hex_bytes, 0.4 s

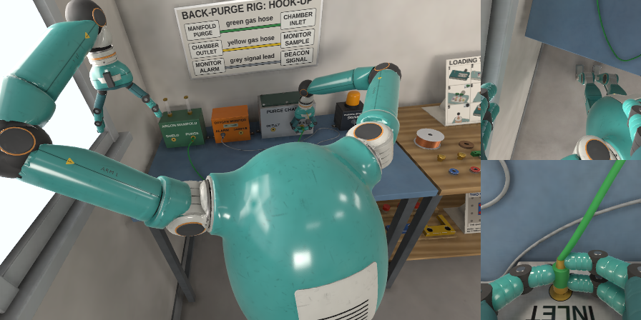R 233 681 1051, 0 99 17, -100 1 -7, 7, tips 0 -13 128, 12 10 130, -12 12 131. L -323 296 587, 0 100 0, 96 0 29, 126, tips 0 75 145, 12 -74 147, -12 -74 147. Base. Camera 723, -6 62 78, 99 10 0

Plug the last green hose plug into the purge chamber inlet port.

7E17FC802800800800FFF800800800800800800800800800800800800800800800000800800800800800800800800800800800800
